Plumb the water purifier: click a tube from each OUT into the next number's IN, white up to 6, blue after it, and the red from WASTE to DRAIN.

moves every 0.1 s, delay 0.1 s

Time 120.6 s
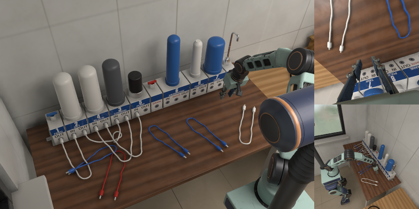C548 R593797539493595530403500477037e622673455

R541510499501529500500
R538510499501527500500
R534511498500523500500
R527512499500516500500
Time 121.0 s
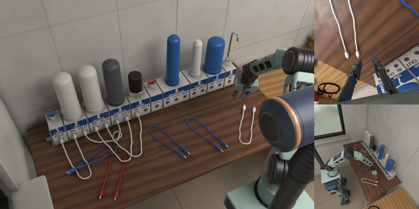C548 R610801538505595531402500518037e618672456

R521513500500510499500
R513512500500505499500
R505510500
R501506500
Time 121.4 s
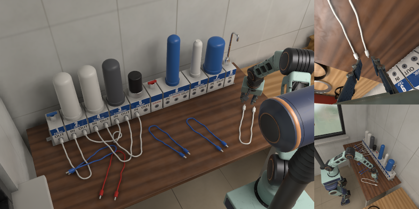C548 R618807538510595529405500531037e617675458

hold
hold
hold
R498507500
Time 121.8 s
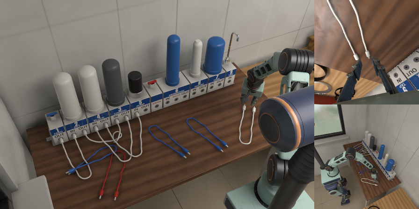C548 R618808538510595530405500531037e617675458

R496514500
R495520500
R495521500
R498518500
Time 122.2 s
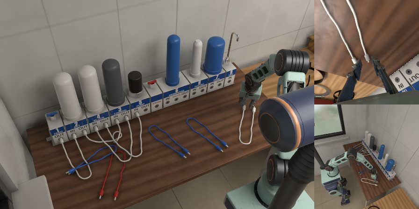C548 R616815538510595529405500531037e614680462

R499514500
R500511500
R500507500
R500503500499500500500
